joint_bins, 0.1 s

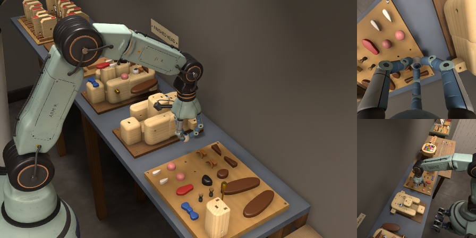R joints -3 15 99 0 57 -35, 467 26 103, 0 0 -100, 79 62 0, 21, tips 0 -18 146, 17 9 146, -16 10 146. Torso joints 275. Base. Camera -16 -933 957, 35 73 -59, 91 -42 2

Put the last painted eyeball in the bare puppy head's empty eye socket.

121 128 118 127 138 136 11 128 130 127 127 127 127 130 127 127 128 128 128 128
